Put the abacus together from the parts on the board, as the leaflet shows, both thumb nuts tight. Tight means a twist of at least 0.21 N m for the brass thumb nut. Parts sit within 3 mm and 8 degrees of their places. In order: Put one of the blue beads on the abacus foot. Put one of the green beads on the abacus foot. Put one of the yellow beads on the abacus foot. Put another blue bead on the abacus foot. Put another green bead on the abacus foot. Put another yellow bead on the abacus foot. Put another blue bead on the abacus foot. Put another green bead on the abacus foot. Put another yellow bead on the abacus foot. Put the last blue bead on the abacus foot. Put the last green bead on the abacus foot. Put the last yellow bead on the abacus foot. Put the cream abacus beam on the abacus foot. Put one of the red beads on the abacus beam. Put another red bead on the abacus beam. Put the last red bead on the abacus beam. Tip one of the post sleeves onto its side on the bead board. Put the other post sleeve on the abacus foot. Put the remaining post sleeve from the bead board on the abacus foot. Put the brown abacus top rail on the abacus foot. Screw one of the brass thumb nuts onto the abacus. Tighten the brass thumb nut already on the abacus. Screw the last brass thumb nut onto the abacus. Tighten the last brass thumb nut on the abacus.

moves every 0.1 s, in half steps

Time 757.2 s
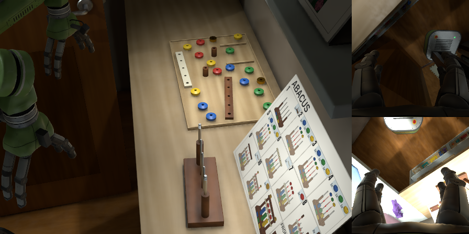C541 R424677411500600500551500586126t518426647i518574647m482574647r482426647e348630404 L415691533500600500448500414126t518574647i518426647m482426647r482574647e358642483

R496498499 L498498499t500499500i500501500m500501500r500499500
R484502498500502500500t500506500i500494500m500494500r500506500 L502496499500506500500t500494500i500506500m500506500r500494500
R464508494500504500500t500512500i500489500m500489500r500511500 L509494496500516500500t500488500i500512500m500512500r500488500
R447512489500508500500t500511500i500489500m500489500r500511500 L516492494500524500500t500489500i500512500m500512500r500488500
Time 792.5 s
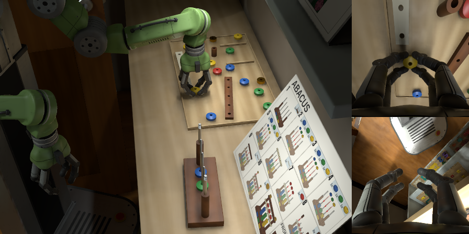C541 R415730451500600500569500572029t518477646i518523647m482523647r482477647e339664462 L506737553500600500599500515005t519510645i518488645m482489645r482510645e430683549

L501428439e509484493
L501426405i500511496r500489496e516482488
L500428385
L503428381500498502500
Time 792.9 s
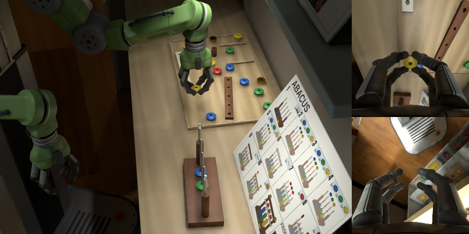C541 R415730451500600500569500572029t518477646i518523647m482523647r482477647e339664462 L507722534501600501599499515006t519510645i518488645m482489645r482510646e432679547

L501430381t499494498i500510496m500508497r500490496
L501430379
L502434375i500509497m500507497r500491496
Re500502500 L502440373t499495498i500508497m500506498r500492497e539442456
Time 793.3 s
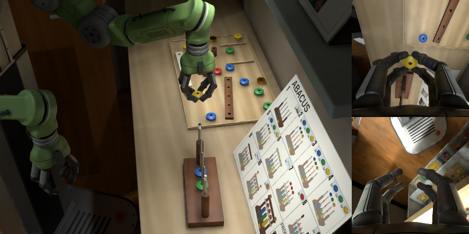C541 R415730451500600500569500572029t518477646i518523647m482523647r482477647e339664462 L507709509500600501599500516006t519510646i518488646m482489645r482510646e439670541

L500446370t499496499i500506498m500504499r500494498
L500454370498498500500t499497499i500505498m500503499r500495498
L501462366t499498499i501504498r501496498
L501468365t499499499i501503499m501501499r501498499
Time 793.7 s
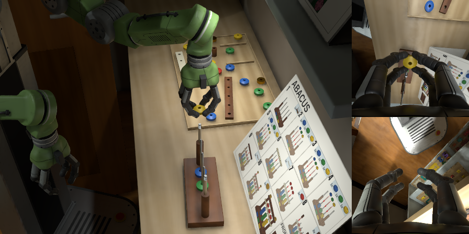C541 R415730450500600500569500572029t518477646i518523647m482523647r482477647e339664462 L507700482500600501599500517007t519510646i518487646m482488646r482511646e448659529

L500476362t499500500i501502500m501501500
L500484362t499499499i501503499r501497499
L499490364t499496498i501507497m501505498r501494497
L501496368i501507497r501494498
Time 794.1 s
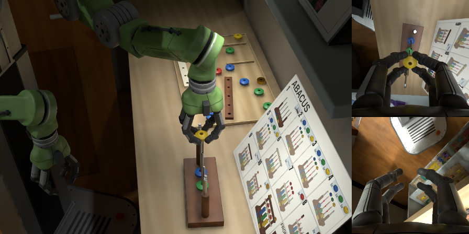C541 R415730450500600500569500572029t518477646i518523647m482523647r482477647e339664462 L508697454499600502599500517007t519511646i518488646m482488646r482511646e456651511

L499502391t499495498i501507497m501507497r501493497
L500506421t499493497i501510496m501509496r501490496
L500504460i501511495m501510496r501489495
L500500488t499493497i501512495m501510496r501489495
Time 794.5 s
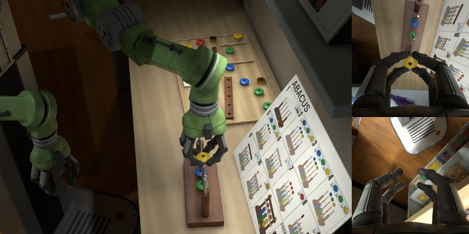C541 R415730450500600500569500572029t518477646i518523647m482523647r482477647e339664462 L508698439500600501599500517006t519510645i518488645m482489645r482510645e461645499

Lm501510496
Lt499493497i501511496m501510496r501489496
L500498502498498500500i501511496m501510496r501489496
hold
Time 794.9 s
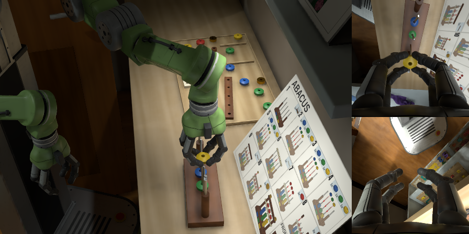C541 R415730450500600500569500572029t518477646i518523647m482523647r482477647e339664462 L508698439500600500598500518006t519510645i518488645m482489645r482510646e460645499

hold
Li501510496m501509497r501490496
hold
L499498506t499494498i501509496m501508497r501491496
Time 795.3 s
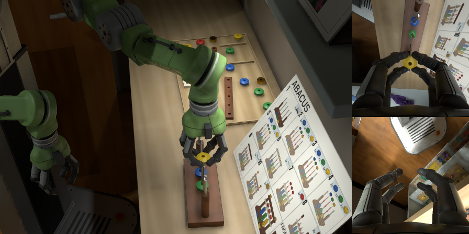C541 R415730450500600500569500572029t518477646i518523647m482523647r482477647e339664462 L508698439500600500598500518006t519510645i518488645m482488645r482510646e460646499

Lt499495498i501509496m501508497r501492496
Li501508497m501507497r501492497
Li501508497m501506497r501493497
Lt499496499i501507498m501506498r501493498
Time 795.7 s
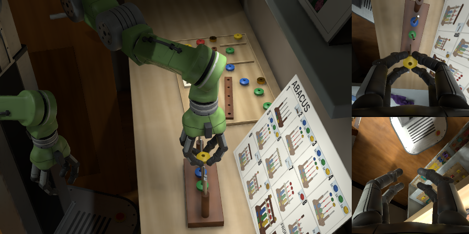C541 R415730450500600500569500572029t518477646i518523647m482523647r482477647e339664462 L508698439500600500598500518006t519510646i518488646m482488645r482510646e460646499

Li501507497m501506498r501493497
L497510504i501507497m501506498r501493497
L499528504i501506498m501504499r501495498
L499540504t499498499i501504499m501503499r501497499
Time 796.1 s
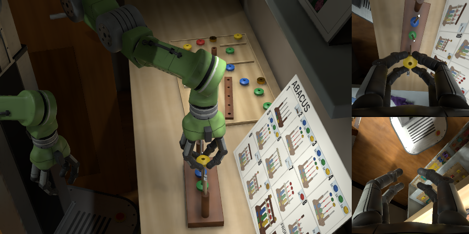C541 R415730450500600500569500572029t518477646i518523647m482523647r482477647e339664462 L508702440500600500598500518007t519510646i518488646m482488646r482510646e460647500

L500538502t499499499i501503499m501502499r501498499
L500544502i501502499m501501499r501499499
L497560504i501502499m501500500r501499499
L499572504t499496499i501505498m501503499r501495498
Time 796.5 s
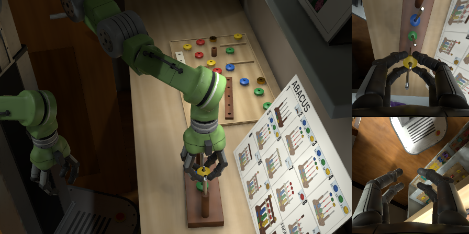C541 R415730450500600500569500572029t518477646i518523647m482523647r482477647e339664462 L508713440500600500598500518008t519511646i518487646m482487646r482511646e460651500

L497582504t499493497i501510496m501509497r501490496
L497578504t500491497i501513495m501511496r501487495
L497562504t499493497i501511496m501510497r501489496
L497538504t499494497i501509496m501508497r501490496
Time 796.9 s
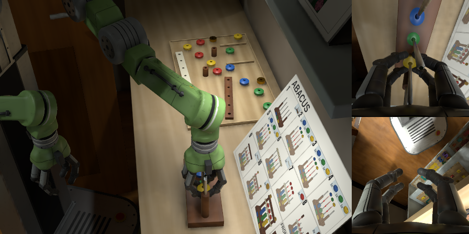C541 R415730450500600500569500572029t518477646i518523647m482523647r482477647e339664462 L508728440500600500598500518005t519510646i518489646m482489646r482510645e460655499

L497516504t499496498i501507497m501506498r501493497
Lt499497499i501505498m501503499r501495498
Lt499497499i501504499m501503499r501495499
Li501504499m501503499r501495499
Lt500498499i501502499m501502499r501497499
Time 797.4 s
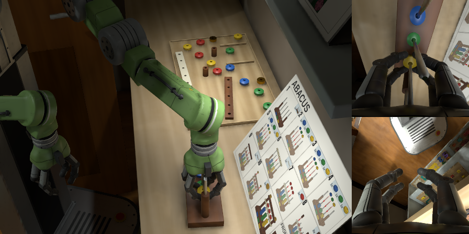C541 R415730450500600500569500572029t518477646i518523647m482523647r482477647e339664462 L508729439500600500598500518007t519511646i518488646m482488646r482511646e460656499

Lt500499500i500501500m500501500r500500499
L497498504t500501500i500499500m500499500r500501500
Lt500502500i500499500m500498500r500502500
L499480504t500503500i500498500m500497500r500502500
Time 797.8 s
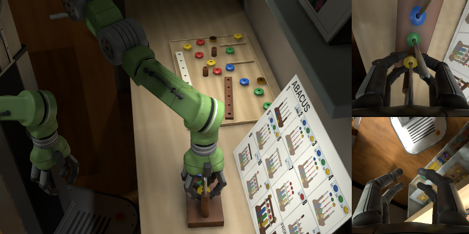C541 R415730450500600500569500572029t518477646i518523647m482523647r482477647e339664462 L508729440500600500598500518010t519512646i518487646m482486646r482514646e460656500

L499450504t500503500i500497500m500497500r500502500
L500414502t499510500i500491500m500491500r500508500
L498384502t499512500i500489500m500487500r500513499
L501374518m500490500r500511500
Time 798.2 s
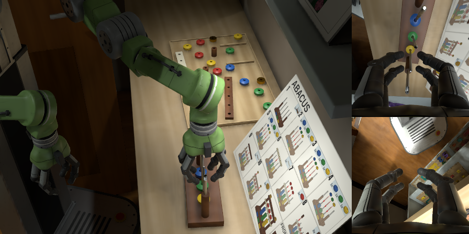C541 R415730450500600500569500572029t518477646i518523647m482523647r482477647e339664462 L508710440501600499598499518030t518523646i518478646m482476646r482523646e459652500

L505386547502502500500t500504500m500496500r500505500
L509422584
L514460616502502502500
L517490638502504502500
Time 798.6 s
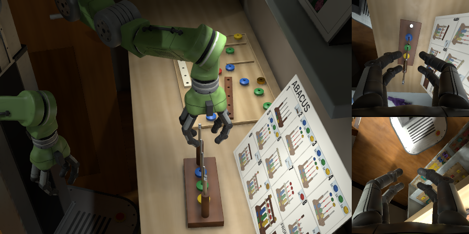C541 R415730450500600500569500572029t518477646i518523647m482523647r482477647e339664462 L510696458501600500599499516035t519526646i518475646m482474646r482526646e457650510

L516498644
L516502642502504502500e478528575
L516508640e479526572
L515524636502502502500e475522567
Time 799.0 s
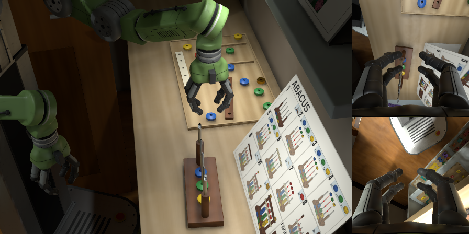C541 R415730451500600500569500572029t518477646i518523647m482523647r482477647e339664462 L514697488501600499599500514035t519526646i518475646m482474646r482526646e452656527

L515540634502502500500
L514560626502504500500
L512578613
L511596599502504500500
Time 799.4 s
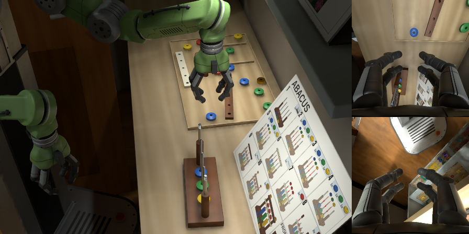C541 R415730451500600500569500572029t518477646i518523647m482523647r482477647e339664462 L516711512500600499599500512035t519526646i518475646m482474646r482526646e447664538

L509610582
L507606560
L503592535502502498500
L499564516
